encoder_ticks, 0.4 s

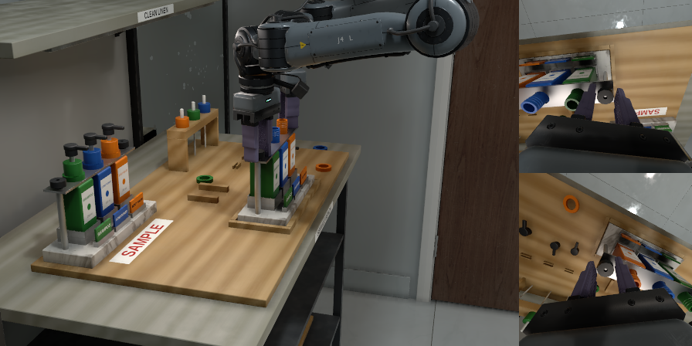R joints -3 5 -28 91 -27 -85 19, 342 -68 170, 0 0 -100, -58 81 0, 35. L joints -11 5 -10 96 -32 -84 27, 339 169 168, 0 0 -100, 26 96 0, 35. Torso joints 786. Base. Camera -42 1366 580, 28 -90 -34, -95 -30 0
2009,2100,1735,3078,1744,1083,2261,35,1926,2105,1934,3144,1687,1089,2356,35,786,0,0,2048

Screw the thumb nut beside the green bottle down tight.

2074,2115,1735,3029,1415,1110,1976,35,1901,2091,1895,3164,1995,1086,2693,35,786,0,0,2048
